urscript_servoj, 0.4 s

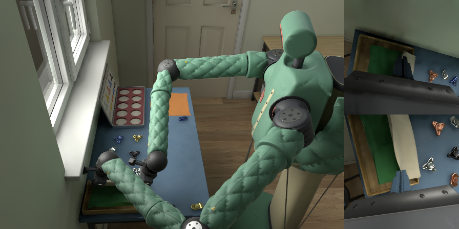R joints 87 -5 -108 91 60 -85 89, 687 289 83, 45 -13 -88, 18 -95 24, 2. L joints 67 54 -79 98 60 -59 62, 882 329 85, 45 -12 -88, 19 -95 23, 2. Torso joints 640. Base. Camera 427 1175 1217, 10 -77 -63, -99 -14 2
servoj([1.5144, -0.0803, -1.8847, 1.5963, 1.0430, -1.4802, 1.5478]) # right
rq_move(250) # right
servoj([1.1721, 0.9495, -1.3850, 1.7073, 1.0526, -1.0333, 1.0848]) # left
rq_move(250) # left
set_torso([0.640])
set_base([0.000, 0.000, 0.0000])

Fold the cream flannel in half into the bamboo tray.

servoj([1.4951, -0.2186, -1.9405, 1.4525, 1.0646, -1.5646, 1.4970]) # right
rq_move(255) # right
servoj([1.1070, 1.0220, -1.3659, 1.6796, 1.1734, -0.8370, 0.9984]) # left
rq_move(255) # left
set_torso([0.639])
set_base([0.000, 0.000, 0.0004])
